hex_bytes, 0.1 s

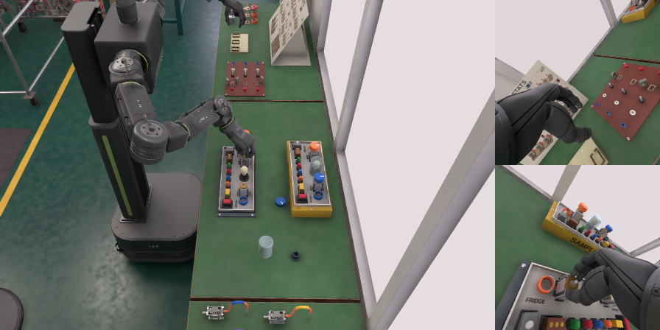R -3 1029 1007, 0 100 0, 92 0 -40, 22, tips 12 21 105, 20 55 106, 5 55 106, -8 34 52, -18 33 48. L -49 899 1656, 0 100 0, -96 0 26, 36, tips 13 -15 105, 20 -64 106, 6 -64 105, -9 -34 55, -18 -33 50. Base. Camera 1090, 0 74 68, 100 -1 0

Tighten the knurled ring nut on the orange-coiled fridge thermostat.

8008097F28047FE59BAF77FD7E880280181B8018008168028008008008008008007FC7FE8028008008008BB800800800800800800800800800800800800800800800800800800
